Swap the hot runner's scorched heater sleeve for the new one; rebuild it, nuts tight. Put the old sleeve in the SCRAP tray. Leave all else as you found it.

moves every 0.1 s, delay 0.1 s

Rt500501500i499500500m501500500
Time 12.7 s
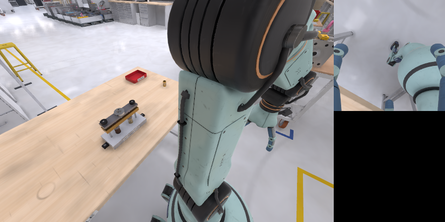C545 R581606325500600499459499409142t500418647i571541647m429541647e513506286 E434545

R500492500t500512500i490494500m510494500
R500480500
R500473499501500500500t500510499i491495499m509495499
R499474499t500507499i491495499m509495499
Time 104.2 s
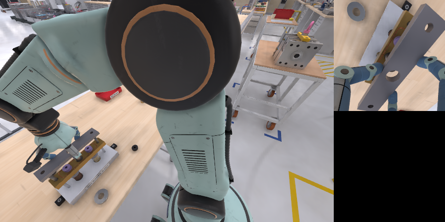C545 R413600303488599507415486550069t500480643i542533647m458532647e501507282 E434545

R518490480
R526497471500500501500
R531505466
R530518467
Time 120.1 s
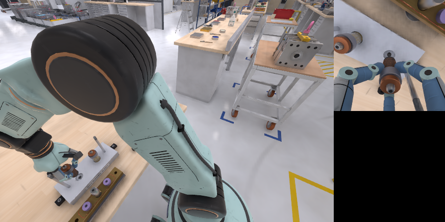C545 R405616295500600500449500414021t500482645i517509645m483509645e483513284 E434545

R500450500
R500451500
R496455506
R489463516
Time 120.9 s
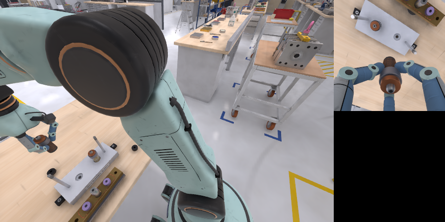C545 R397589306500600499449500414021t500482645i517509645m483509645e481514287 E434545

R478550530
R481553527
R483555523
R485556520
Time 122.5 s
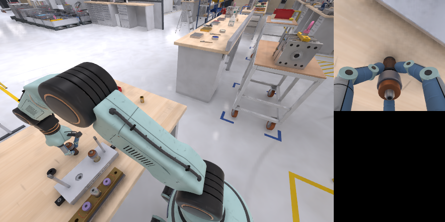C545 R382638326500600500449500414021t500482645i517509645m483509645e455536300 E434545

Rt500506497i491495496m509495496
R500499500t500499500i500500501m500500501
Rt500498500i502501500m498501500
Rt500496500i504502500m496502500
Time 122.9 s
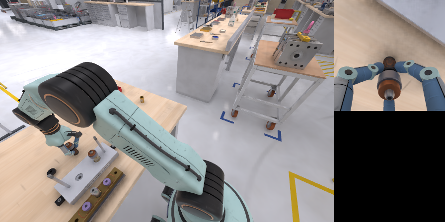C545 R383638326500600500449500414024t500480646i518510646m482510646e455536300 E434545

Rt500492500i507504499m493504499
Rt500492501i507504500m493504500
Rm495503501
R500499500i502502501m498502501
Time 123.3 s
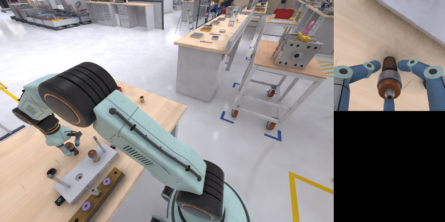C545 R383638326500600500449500414039t500472646i524513646m476513646e455536300 E434545

R500492500t500499500
R500481500t500499500
R501467501
R502454501
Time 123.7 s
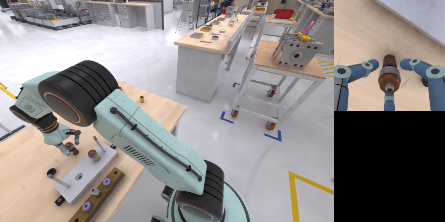C545 R383632326500600500449500414042t500471646i525515647m475515647e458533299 E434545

R510457513
R523474532
R532490546
R535500549
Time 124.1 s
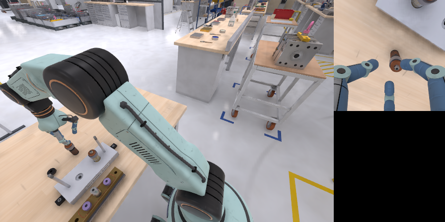C545 R389617335500600500449500414043t500471646i525515647m475515647e465528302 E434545

R534505549
R534507549
R536507550501500500500
R535507549
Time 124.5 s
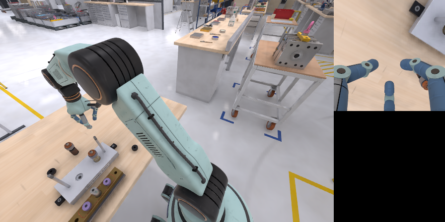C545 R403619354500600499449499414043t500471646i525515647m475515647e469527307 E434545

R535507549
R535507549
R535507549
R535508550
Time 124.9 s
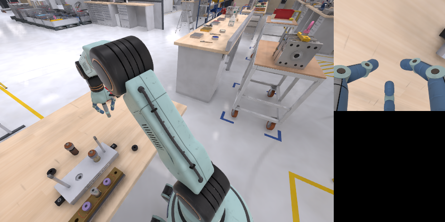C545 R420622378500600499449499414043t500471646i525515647m475515647e475530319 E434545

R535508549
R535507548
R535507549
R535507549
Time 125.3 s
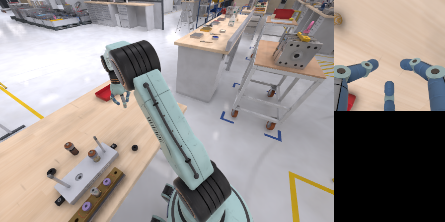C545 R433625397500600499449499414043t500471646i525515647m475515647e478534328 E434545

R535507548
R533507546
R527506539
R519504527
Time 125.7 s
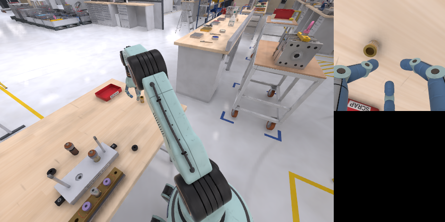C545 R448628418500600499449499414043t500471646i525515647m475515647e483545341 E434545

R512502515
R504501505
hold
hold
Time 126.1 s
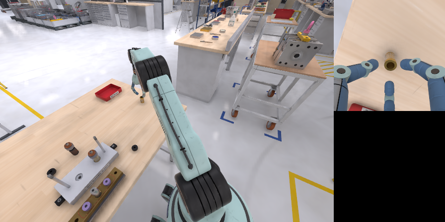C545 R454629426500600499449499414043t500471646i525515647m475515647e485550346 E434545

R500502500
R498509499
R497517498
R497520499
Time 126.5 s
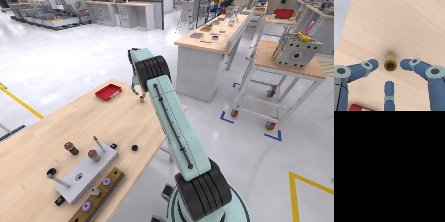C545 R454631425500600500449500414043t500471646i525515647m475515647e485550346 E434545

R499518500
R500511500
hold
hold
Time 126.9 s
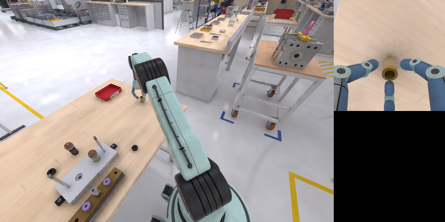C545 R453638425500600500449499414043t500471646i525515647m475515647e484552347 E434545

Rt500505500i495497500m505497500
R500500500t500512500i490494500m510494500
Rt500504500i497498500m503498500
Rt500504498i493496497m507496497
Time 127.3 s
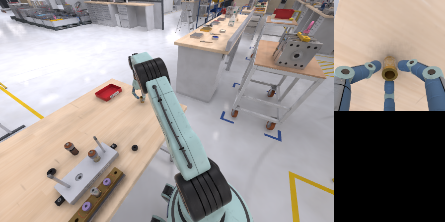C545 R453638425500600500449500414029t500478647i520511647m480511647e484552347 E434545

Rt500504500i496498500m504498500
Rt500505499i494497498m505497498
Rt500508497i489494495m510494495
Rt500511494i484491491m516491491
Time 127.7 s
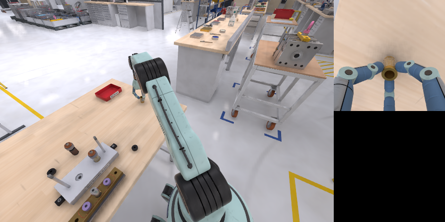C545 R453638425500600500449500414022t500481646i517510646m483509646e484552347 E434545

R499499498t500511495
R496494490i486491492
R492488480
R488480466m515493492
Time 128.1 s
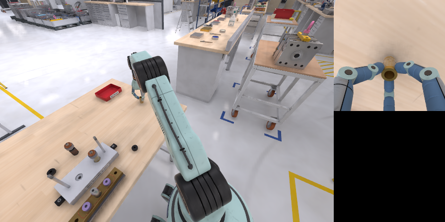C545 R451635420500600500449500414021t500481645i516509645m484509645e483548344 E434545

R484474456
R482470450
R481470449
R481470448
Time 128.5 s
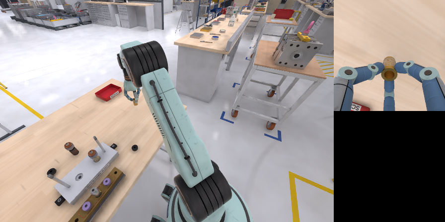C545 R444624400500600500449500414021t500481645i516509645m484509645e482532328 E434545

R481470448
R481470448
R481470449
R481470450
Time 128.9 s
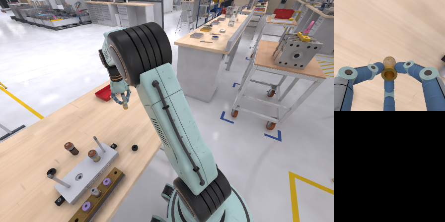C545 R437612381500600501449500414021t500481645i516509645m484509645e483522315 E434545

R481470449
R481470448
R481470448
R480471448
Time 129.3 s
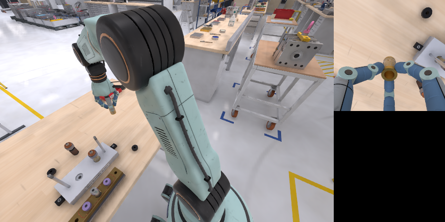C545 R428598356500600501449501414021t500481645i516509645m484509645e489513297 E434545

R480475448
R480480446
R479485444
R478491442
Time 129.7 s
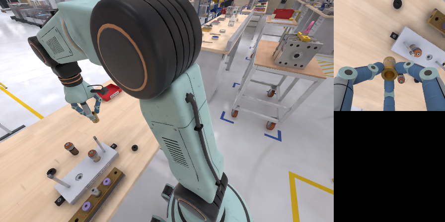C545 R419589332500600501449501414021t500481645i516509645m484509645e493510289 E434545

R478497442
R478500442
R479502443
R480512447
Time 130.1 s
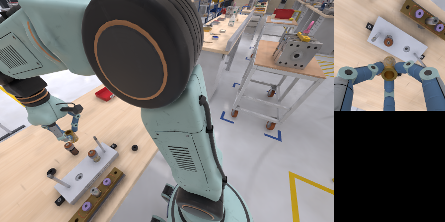C545 R411588310500600501449501414021t500481645i516509645m484509645e493509285 E434545

R483525455
R489542473
R495555492
R499559501m515494493
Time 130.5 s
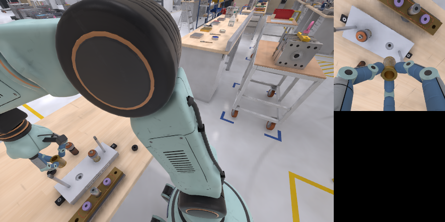C545 R405605295500600501449501414021t500481645i516509645m484509645e486512284 E434545

R500557501
R500544500
R500529500
R501514501
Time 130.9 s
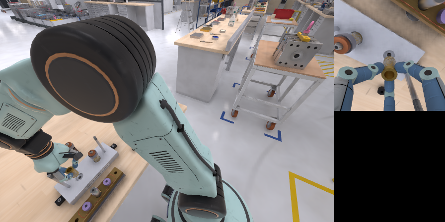C545 R405624295500600500449500414021t500481645i516509646m484509645e479515285 E434545

hold
hold
hold
R500504499
R499509499
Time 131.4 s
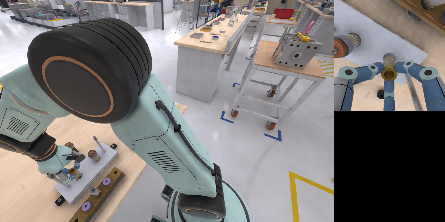C545 R405626295500600500449500414021t500481645i516509646m484509645e477516285 E434545

R499511500
R500509500
R500508500
R500507500
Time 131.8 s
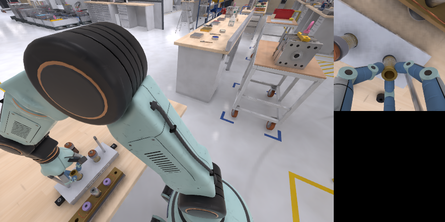C545 R405630295500600500449500414021t500481645i516509646m484509645e475517286 E434545

R500504500
hold
hold
Rt500508497i489494495m511495495
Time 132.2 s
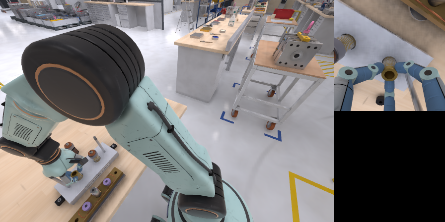C545 R405632295500600500449500414021t500482645i516509646m484510645e474517286 E434545

R500500500t500503499i496498499m504498499
Rt500499500i501500500m499501500
R500500500t500497500i503501500m498502500
Rt500495500i504502500m496502500
R500498500t500488500i510506500m490506500
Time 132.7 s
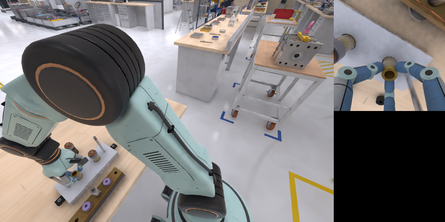C545 R405632295500600500449500414025t500480646i518510646m482511646e475517286 E434545

R500487500m491505500
R500474500
R500458500t500498501m497501501
R500446500
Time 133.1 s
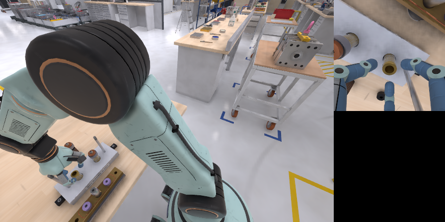C545 R405624295500600500449500414047t500468646i527516646m473516646e480515285 E434545

R499440502
R495444507
R483462524
R470485541
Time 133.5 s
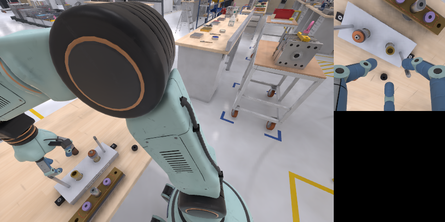C545 R403599298499600500449500414048t500468647i528516646m472516647e484512285 E434545

R465510548
R467528545
R472539539
R477543533
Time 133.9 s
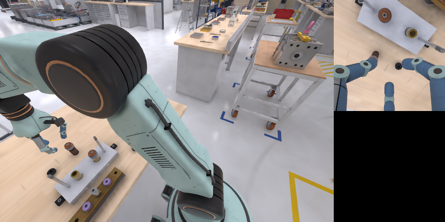C545 R391603314500600499449500414048t500468647i528516646m472516647e472520291 E434545

R483536525
R488526517
R494513508
hold
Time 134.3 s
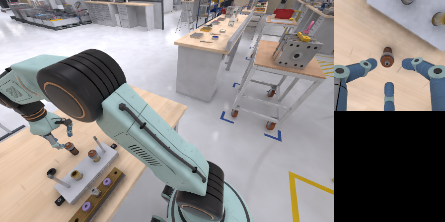C545 R383617325500600500449500414048t500468647i528516646m472516647e461530297 E434545

hold
hold
R500507500
R500515500
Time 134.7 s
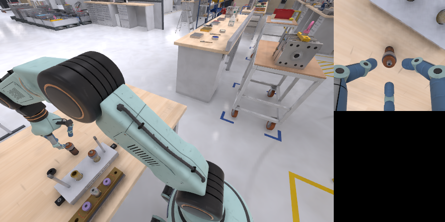C545 R383619326500600500449500414048t500468647i528516646m472516647e460530298 E434545

R500522500
R500524500
R500521500
R500515500
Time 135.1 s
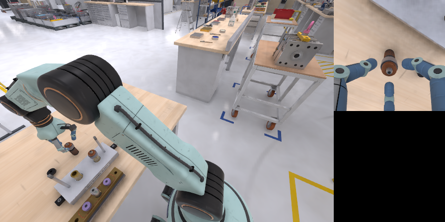C545 R383628326500600500449500414048t500468647i528516646m472516647e458533298 E434545

R500508500
R500503500
hold
hold
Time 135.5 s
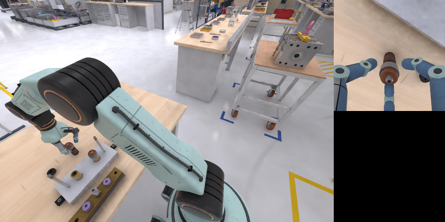C545 R383631326500600500449500414048t500468647i528516646m472516647e457533299 E434545

Rt500507500i496497501m506497500
Rt500511500i491494501m510495500
Rt500502499i498499500m503498499
Rt500507497i491495496m510494496
Rt500503499i497498499m503498499
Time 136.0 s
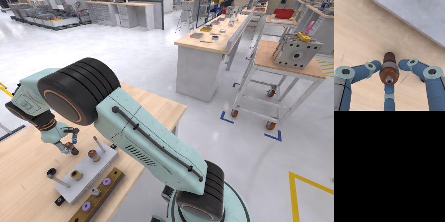C545 R383631326500600500449500414034t500476647i522513647m478513647e457533299 E434545

Rt500509498i489494497m510494497
Rt500514495i483490492m516491492
Rt500516493i480488489m520489489
R500498500
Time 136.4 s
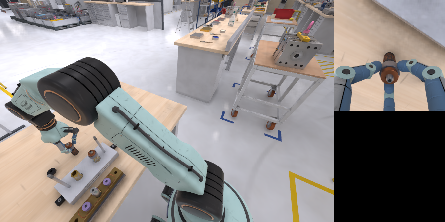C545 R383631326500600500449500414029t500478646i520512646m481511646e457533299 E434545

R500489500
R500477500
R500469500
R500466500
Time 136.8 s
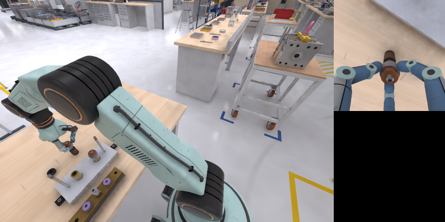C545 R383625326500600500449500414028t500478646i520512646m481511646e460531298 E434545

R500465500
R500465499
R502465497
R504466495
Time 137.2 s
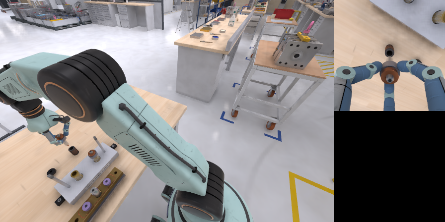C545 R383610326500600500449500414028t500478646i520512646m481511646e463528296 E434545

R509466488
R515465480
R522463470
R528461462
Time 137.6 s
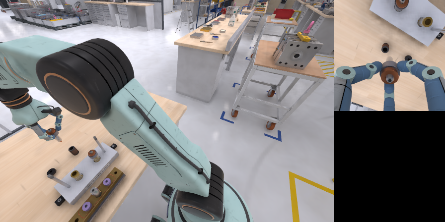C545 R386597321500600500449500414028t500478646i520512646m481511646e468523293 E434545

R532468457
R533481455
R529506460
R521532472
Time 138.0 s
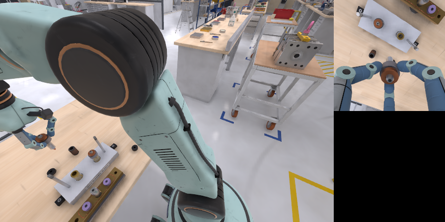C545 R401584301499600501449500414028t500478646i520512646m481510646e487511284 E434545

R511551485
R503554496
R500546500
R500530500
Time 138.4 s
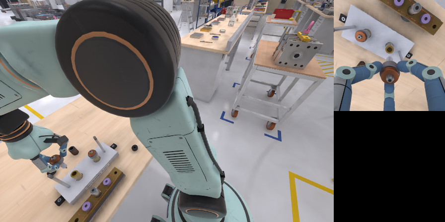C545 R405605295500600500449500414028t500478646i520512646m481510646e485512284 E434545

R500514500i480489489m519491490
R500504500
hold
hold
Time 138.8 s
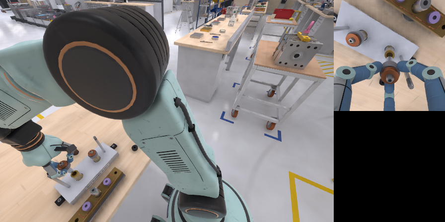C545 R405611295500600500449500414028t500478646i520512646m481511646e484513284 E434545

R500507500
R500515500
R500518500
R500518500
